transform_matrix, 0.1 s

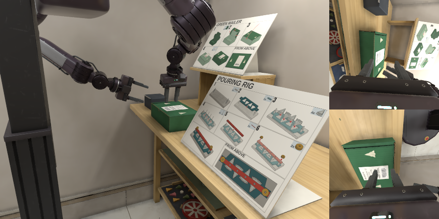R 441 41 133, 8 25 -97, -99 15 -4, 37. L 351 146 147, 93 -14 -34, 34 -5 94, 60. Base. Camera -75 -734 357, 51 81 -28, 85 -52 3
right matrix: -0.138 -0.988 0.076 0.441 -0.957 0.152 0.246 0.041 -0.254 -0.039 -0.966 0.133; gripper: 0.037
left matrix: 0.147 0.336 0.930 0.351 0.989 -0.053 -0.137 0.146 0.004 0.940 -0.341 0.147; gripper: 0.060
base: 0.000 0.000 0.000

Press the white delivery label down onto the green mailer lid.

right matrix: -0.140 -0.988 0.067 0.410 -0.956 0.152 0.250 -0.003 -0.257 -0.029 -0.966 0.151; gripper: 0.070
left matrix: 0.146 0.334 0.931 0.348 0.989 -0.054 -0.136 0.160 0.004 0.941 -0.338 0.158; gripper: 0.070
